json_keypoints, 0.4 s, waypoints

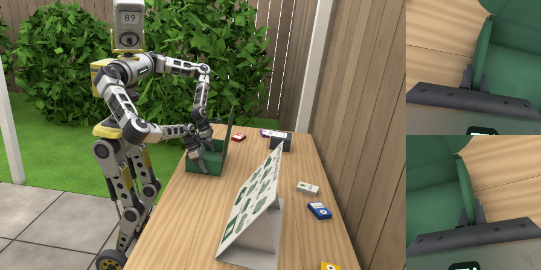R 473 -134 26, 45 2 -89, 5 -100 0, 9. L 458 111 22, 44 2 -90, 5 -100 1, 9. Base. Camera 742 -1380 749, -21 90 -39, 97 25 5
{"right": {"points": [418.6, -135.9, 133.1, 472.4, -119.3, 26.1, 473.8, -148.0, 26.2]}, "left": {"points": [404.7, 108.7, 129.3, 458.4, 96.2, 21.7, 456.9, 125.6, 21.5]}, "base": [0.0, 0.0, 0.000]}

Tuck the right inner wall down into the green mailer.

{"right": {"points": [418.9, -136.1, 117.5, 472.8, -121.4, 10.6, 474.0, -145.5, 10.6]}, "left": {"points": [404.3, 109.1, 122.8, 459.4, 97.2, 15.9, 457.9, 126.0, 15.8]}}
